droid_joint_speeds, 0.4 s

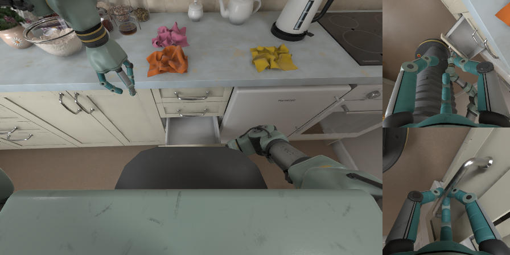R joints 47 11 -120 91 37 -81 138, 358 -19 508, 42 4 -91, 91 2 42, 0, tips 0 -13 145, 5 1 145, -4 2 145. L joints 126 45 -121 115 -91 86 20, 435 209 990, 0 -9 -100, 96 -27 2, 36, tips 0 26 146, 23 -13 147, -22 -13 146. Torso joints 307. Base. Head 0 60. Camera 93 1 1325, 50 0 -87, 0 -100 0

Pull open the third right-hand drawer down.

[0.00, 0.00, -0.03, 0.06, 0.03, -0.05, 0.06, 0.71, 0.000, 0.000, 0.000, 0.000, 0.000, 0.000, 0.000, 0.000, 0.000, 0.00, 0.00, 0.00, 0.00, 0.00, 0.00, 0.00, 0.75, 0.000, 0.000, 0.000, 0.000, 0.000, 0.000, 0.000, 0.000, 0.000, -0.001, 0.000, 0.000, 0.000, 0.00, 0.00]
